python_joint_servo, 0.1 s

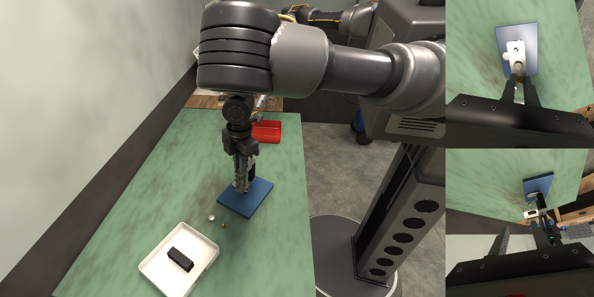R joints 86 35 -91 125 -39 -17 98, 471 -11 236, 23 73 -64, -95 30 0, 45. L joints 110 33 -124 122 -62 3 -132, 448 243 154, 0 0 -100, -80 60 0, 17. Torso joints 764. Camera 299 743 640, 29 -73 -62, -94 -32 -7
right.servo_j([1.503, 0.616, -1.592, 2.187, -0.689, -0.288, 1.710])
right.gripper.move(0.045)
left.servo_j([1.922, 0.573, -2.165, 2.126, -1.081, 0.048, -2.312])
left.gripper.move(0.017)
torso.move(0.764)

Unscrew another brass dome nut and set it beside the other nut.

left.servo_j([1.921, 0.574, -2.165, 2.125, -1.082, 0.047, -2.306])
left.gripper.move(0.000)
